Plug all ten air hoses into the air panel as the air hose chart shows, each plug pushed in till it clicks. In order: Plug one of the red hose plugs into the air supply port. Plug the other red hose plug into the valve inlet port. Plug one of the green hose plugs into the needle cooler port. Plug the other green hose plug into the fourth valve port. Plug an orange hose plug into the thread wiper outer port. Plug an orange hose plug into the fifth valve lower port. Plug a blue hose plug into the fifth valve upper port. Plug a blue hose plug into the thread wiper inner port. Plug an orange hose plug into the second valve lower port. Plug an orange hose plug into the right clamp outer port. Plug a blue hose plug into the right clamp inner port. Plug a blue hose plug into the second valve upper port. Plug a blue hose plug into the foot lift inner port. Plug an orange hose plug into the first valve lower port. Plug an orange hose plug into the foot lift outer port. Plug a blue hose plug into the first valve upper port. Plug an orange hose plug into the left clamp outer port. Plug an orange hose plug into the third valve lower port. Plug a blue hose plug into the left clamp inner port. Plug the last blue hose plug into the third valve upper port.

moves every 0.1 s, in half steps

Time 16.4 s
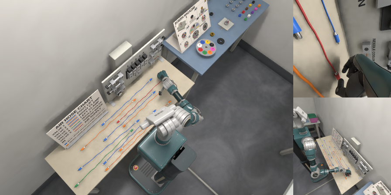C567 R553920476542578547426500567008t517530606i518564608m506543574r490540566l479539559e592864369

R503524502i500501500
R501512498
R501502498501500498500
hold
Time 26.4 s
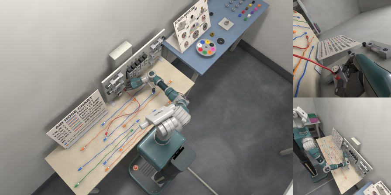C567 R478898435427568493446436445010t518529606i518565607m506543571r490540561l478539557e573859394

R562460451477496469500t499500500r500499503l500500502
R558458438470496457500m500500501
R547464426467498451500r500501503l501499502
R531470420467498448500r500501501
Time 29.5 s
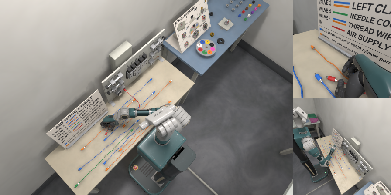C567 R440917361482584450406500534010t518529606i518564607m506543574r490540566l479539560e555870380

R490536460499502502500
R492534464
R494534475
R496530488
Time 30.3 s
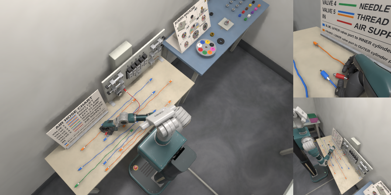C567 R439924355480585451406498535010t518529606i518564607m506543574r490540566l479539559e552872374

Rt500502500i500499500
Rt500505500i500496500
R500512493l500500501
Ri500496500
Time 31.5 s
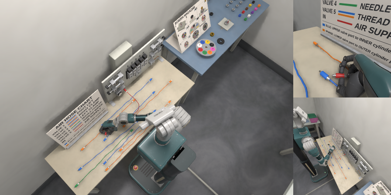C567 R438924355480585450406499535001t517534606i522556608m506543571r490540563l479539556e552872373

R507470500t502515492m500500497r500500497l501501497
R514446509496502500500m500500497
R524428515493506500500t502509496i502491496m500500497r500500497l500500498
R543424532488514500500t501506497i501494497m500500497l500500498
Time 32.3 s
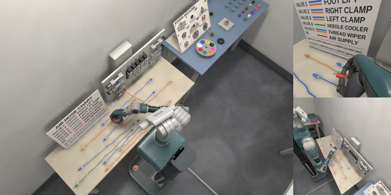C567 R458902373468575441418510557001t517535606i518556608m506544564r491541557l479541551e573868379

R594482598470542495500t502514492i503487492m500501499l500501499
R594484598468544491500t502515492i503486491m500501499r499501499
R594484598466546490500r500502499
R593484597467550489500
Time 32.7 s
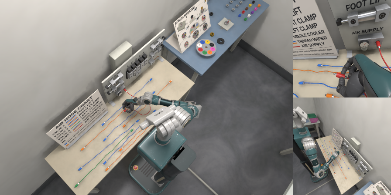C567 R477898394452563438441529575001t517535606i519556608m506545563r490543556l478542551e592859381

R591484596471550486500
R589484592472552485500
R586484592476552482500
R585486590477554481500
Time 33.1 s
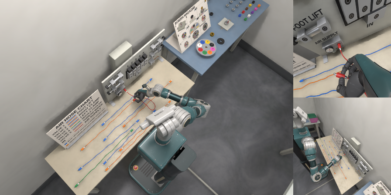C567 R494894414438558447475549583001t517535606i519556608m506545563r490543556l478542550e604851380

R583486590481554478500
R578486590486554477500
R573486591489556476500
R558488591493558477500
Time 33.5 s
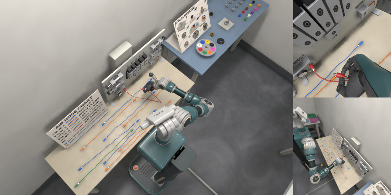C567 R510892434430563467516559579001t517535606i519556608m506545563r490543556l478542550e608847381

R540490594498558477500
R510492592501554477500
R484498585502552478500
R464500572503542483500
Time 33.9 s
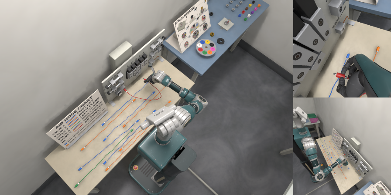C567 R511891453432573494552554566001t517535606i519556608m506545563r490543556l478542550e599850388

R456500555505530489500
R464498534504516493500t502514493i502487492
R477498518t502512494i502488493
R491500506t502508497i501492496
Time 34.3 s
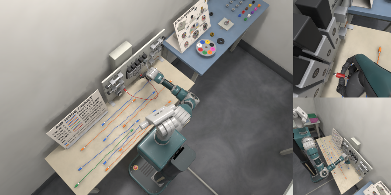C567 R505891461435576502561550562001t517535606i520556608m506545563r490543556l478542550e587854394

Rt501506497i500493496
R499498497
R499498497
hold
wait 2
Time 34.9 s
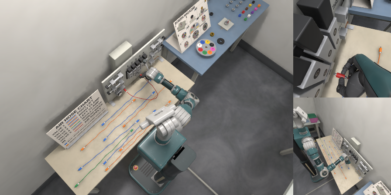C567 R505891461435576502560550562001t517534606i519556608m506545563r490543556l478542550e586854394

hold
hold
R494496501496504495500
R491494506491506492500
R490492508493504493500
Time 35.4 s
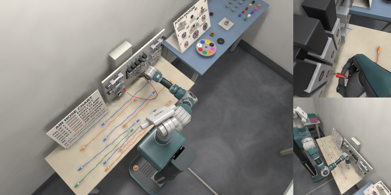C567 R504891462438578501564550558001t517534606i519556608m506545563r490543556l478542550e583854396

R492496505
R492498505500502500500
R490498505500504500500
hold
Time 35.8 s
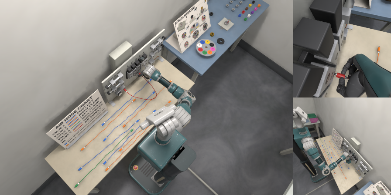C567 R502891463439579501565550557001t517534606i519556608m506545563r490543556l478542550e580854398

R493498503t502508496i502492496
Rt502510495i502491495
Rt503511495i502489494
Rt503513494i502488493
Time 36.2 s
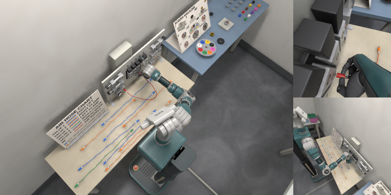C567 R502891464439579501565550557001t516535606i519556608m506545563r490543556l478542550e580854398

Rt503514493i502487492
Rt503515492i503486491
hold
R496498500500502500500t504518490i504483489
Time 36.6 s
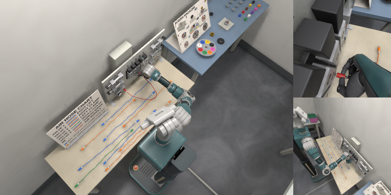C567 R502891464439579501565550557001t516535606i519556608m506545563r490543556l478542550e579854398

R494496501500506500500t504518489i504483488
R491498504501508498500t504519489i504482488
R489498507501510498500
R486496510499508497500
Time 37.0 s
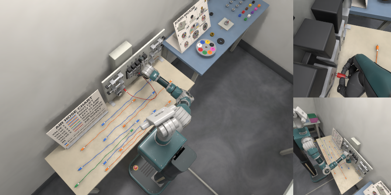C567 R501891464440580505569549553001t515535606i519556608m506545563r490543556l478542550e577854398

R485496512498508499500
R485498512
hold
hold
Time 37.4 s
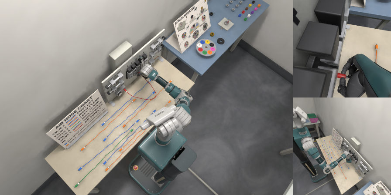C567 R501891465440580505571549550001t515535606i519557608m506545563r490543556l478542550e575855399

R492498505502498501500t505515492i503485491
R493498503502496501500t502506497i501494497
R496498502503492502500t500499500i500500501
R498498499504490505500i500501500
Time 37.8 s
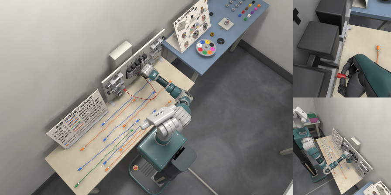C567 R500890465439579505568549554002t514535606i518558608m506545563r490543556l478542550e576854399

R500498496504492505500t500497500i500502500
R503498495502494504500i500502499
R506494494502496501500t500495500i499505499m500500501r500499501l500500501
R511490493t502497501i499506500m500499505r500498504l500499503
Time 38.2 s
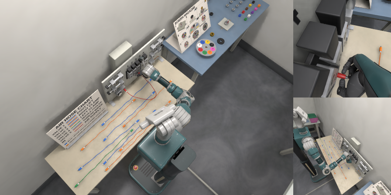C567 R501890465437578503565550557008t514531605i518562607m506545563r490543556l478542551e579854398

R521480490t502499501i499504500m500498507r500499503l501497504e525486502
R533472485500498500500t503500500i500501500m500498508r500498506l500499504
R544468471503490499500t502501500m500500506r500500504l500499503
R551472454506478499500t501500500m500500504r500500504l500500502
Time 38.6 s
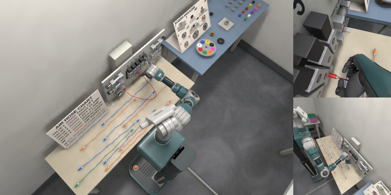C567 R508885461438578502563549560008t517530606i518564608m506543572r490541562l478540556e586851397

R552478433511462498500m500501503r500500503l500500502
R546490416514450497500
R533506403519444496500m500500501r500500502l500500502
R518518397522444495500r500500502e581464443
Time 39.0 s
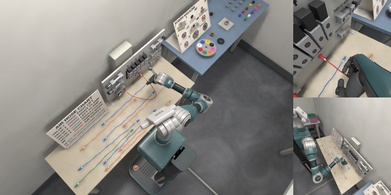C567 R517884443441580489539539583009t517530606i518564608m506544574r490541565l478540558e605845388

R500532396524444492500
R483542397527446491500r500499501l501500501
R467550399529448488500
R457554399532450487500l501500501
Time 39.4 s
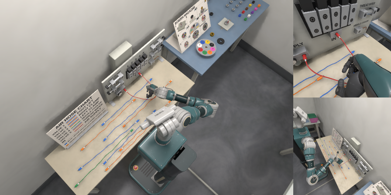C567 R514893422453587485506520598008t517530606i518564608m506543574r490540566l479539559e614842378

R453556399533452481500
R449554397536456478500
R443546395536460473500e458556466
R443538393534462469500e447562464
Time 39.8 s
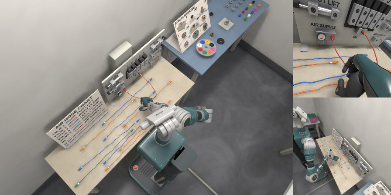C567 R504903401472596496476497597008t517530606i518564608m506543574r490540567l479539559e608852370

R443528393534464465500e435566461
R444520391535468460500e423566454
R443510393532470457500
R443506393529472454500
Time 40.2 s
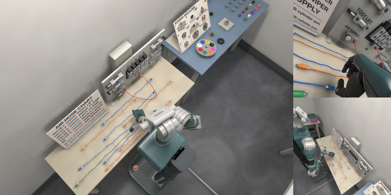C567 R494907380498599516452485586008t517530606i518564608m506543574r490540567l479539559e592866361

R445506396527474451500
R447508400523474448500
R451518412520476449500e395532460
R458530428516478453500
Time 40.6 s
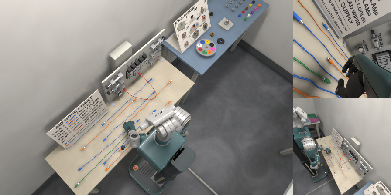C567 R485909362527590535433491574008t517530606i518564608m506543574r490540567l479539559e570875350

R472534451512484463500
R483528470506490475500
R494518487503494488500
hold
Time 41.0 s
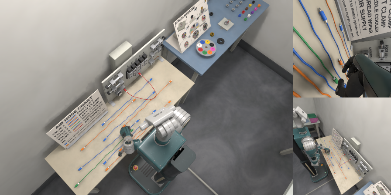C567 R482914357538583541428499569008t517530606i518564608m506543574r490540567l479539559e560877346

R500500500500500500500
hold
R500502500
R510512506504500498500
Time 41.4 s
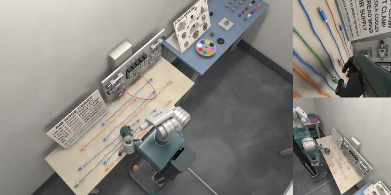C567 R482914357538583541428499569008t517530606i518564608m506543574r490540567l479539559e560877346

R519524515507500493500
R525530520510500492500
R522530521509500494500
R516530512505500496500
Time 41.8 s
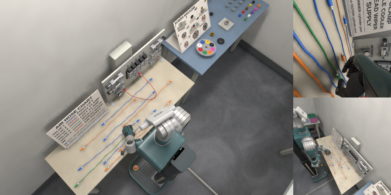C567 R487920361542578546428498569008t517530606i518564608m506543574r490540567l479539559e563876348

R507530504
R501520498
hold
R501504498
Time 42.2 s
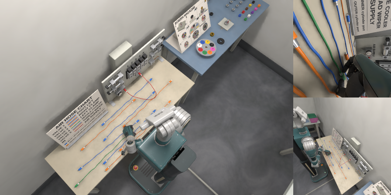C567 R487923362542578546428498569008t517530606i518564607m506543574r490540567l479539559e563876348

hold
Rt501500501
Rt501502501i500498501
R501502498t501505501i500496501
R502502501
Rt501504500i501495500
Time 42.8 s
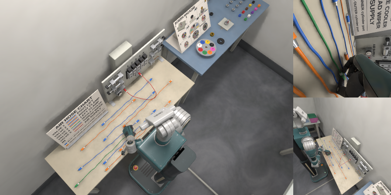C567 R487922362542578546428498569004t517533607i518562608m506543574r490540567l479539559e563876348

Ri501495500
Ri501495500
Rt501497499i500499499
R504504498t501504497i501494497m500500499r500500498l500500499
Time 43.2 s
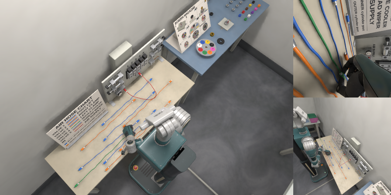C567 R487922362542578546428498569002t517534607i518559608m506543574r490540567l479539559e563876348

R504502498t501510494i502489494m500500497r500500497l500500497
R502496497t502514493i503486492
R500492496m500500497r500500497
R498488496t502512494i503487493m500500497r500500497l501501498
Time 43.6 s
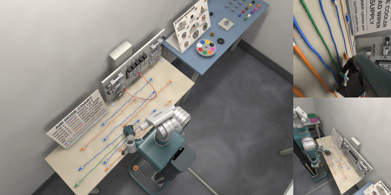C567 R488922362542578546428498569001t518535606i518558607m507543571r490540563l479540557e564876348

R498488496t501508496i502492496m500500497r500500497l501501498
R498492496t500506497i501493497m500500497r500500497l501501498
R499496497m500500497r500500497l500500498
Rm500500497l500500498
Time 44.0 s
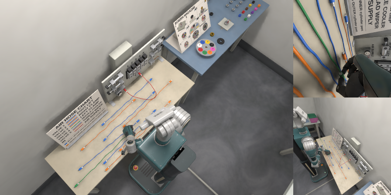C567 R487920362542578546428499569001t518534606i518558608m507543567r491540560l479541554e563876348

Rm500500497r500501497l500500498
R498498499
R498490496m500501498l500501498
R497478498500498500500e495500508
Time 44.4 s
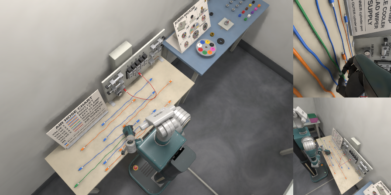C567 R487919362542578546428499569001t518534606i518558608m507544564r491541557l479541552e563876348

R495462508496492495500m500501498r499501499
R496446528490486489500
R499438561482476484500
R505436589475468480500r500502499
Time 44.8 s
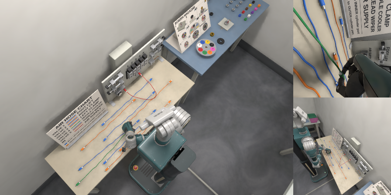C567 R487910367543578545422508561002t518534606i518558608m507545562r490541556l479542551e564876355

R513438610472464477500t501508496i502492496e521478601
R519440619473462478500t501509495i502491495e523468609
R525446625473462478500t501511494i502489494e529458611
R531450624474460481500t501512494i502488493e534452604
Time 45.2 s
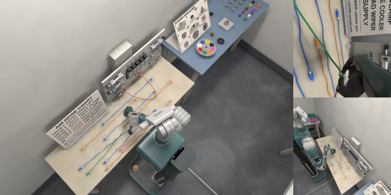C567 R490898392544579542412531536002t518534606i519558608m507545562r490543556l479542551e569870376

R536452622473460483500t501513493i502487492e541442599
R543452619475460484500t501514492i503486491
R548452618474462486500t502515492i500486491
R555452615473460490500i498486491
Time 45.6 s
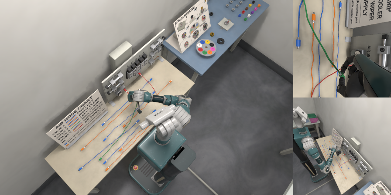C567 R498889418543581539411545504001t517535606i519558608m507545562r490543556l479542551e577857395

R563450611474458496500
R573450605477458499500
R582450599479458503500e569424529
R587454595483460508500e566430516
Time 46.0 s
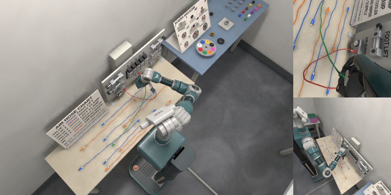C567 R512879441533587537416545471001t518535607i519557608m507545562r490543556l479542551e590840406

R589466594489460514500e562438504
R588480596495462518500t501513493i502487492e552452497
R578508597502464520500t501509495i501491495m500501500l500501500
R566536598509466520500t501507496i501493496
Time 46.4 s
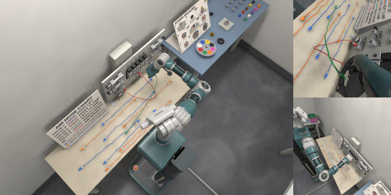C567 R529876461512591539422533447002t518534607i518557608m507545562r490543556l478542551e600831406

R548566597516470520500t501508496i502492496
R534584592522472518500
R519594583524474515500t501510495i502491494
R510592575523478512500t501511494i502489493
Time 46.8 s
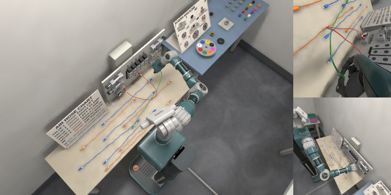C567 R537891481492586550430531436002t518534607i520557608m507546562r490543556l478542551e595836405

R495574561518484509500t501513493i501488492
R484550547513488506500t501514493i500487492
R481522530t502515492i498486491
R484506514506498499500
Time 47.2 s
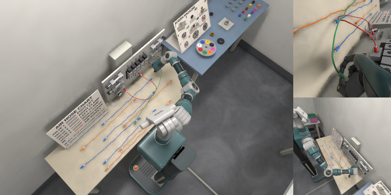C567 R534903493483581556434533433001t516536606i522557609m507546562r490543556l478542551e583840409

R491498504
Rt503511494i502489493
Rt502507496i502493495
hold
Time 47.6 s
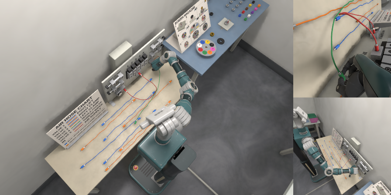C567 R533903493484580557434534433002t519534607i518557608m507546562r490543556l478542551e582841409

hold
Rt500507496
R499498497500498500500
R496498502493490493500
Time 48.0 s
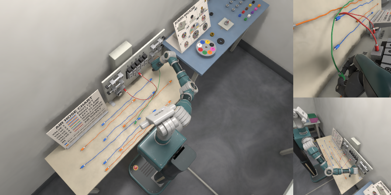C567 R533903493483580557434534433002t519534607i519557608m507546562r490543556l478542551e582840410

R490498508485484486500
R486496510489486488500t500508496i501492496
R488496504t500510495i501491495l500499500
R493496503t500509496i501492496
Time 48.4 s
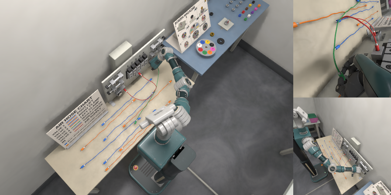C567 R531903495485585550443533425002t519534607i519557608m507546562r490543556l478542551e573837416

R492494505502498501500t500507497i501493497
R491494504t500508496
Rt500510495i501491495
Rt499511494i501490494
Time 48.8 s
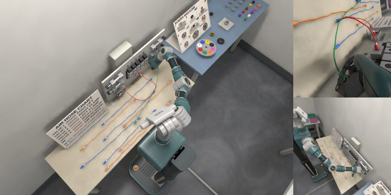C567 R530903496484585550443533425002t520534607i519557608m507546562r490543556l478542551e571836416

Rt500513493i502488493
Rt500514493i503487493
R496496500t500517490i503485491
R494496501t500519488i504483489
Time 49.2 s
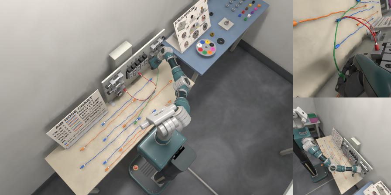C567 R530903496484585550443534425002t520535607i518557608m507546562r490543556l478542551e571836416

R492496502502498501500
R490494505502498504500t500519488i504482488
R487494509502498504500
R485494509
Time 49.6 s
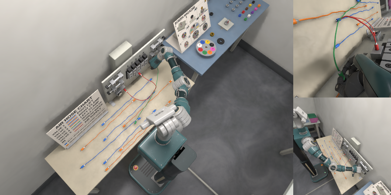C567 R530903497483585550444533424001t521535606i518557608m507546562r490543556l478542551e569836417

R485492509
R486492508
R489494507
hold
